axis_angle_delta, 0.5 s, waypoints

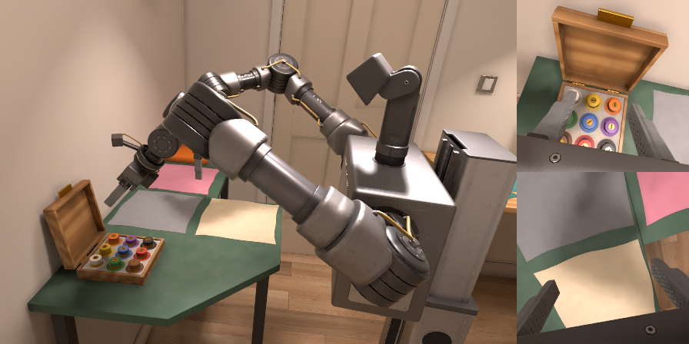R 569 -304 151, 0 0 -100, 0 -100 0, 110. L 683 40 202, 64 8 -77, 12 -99 0, 62. Base. Camera 204 772 642, 15 -90 -40, -98 -19 7

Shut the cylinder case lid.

right position: 0.0 0.0 0.0
left position: 8.9 1.6 3.5; rotation: 0.15 -0.99 0.02 4.8; gripper: 6.7
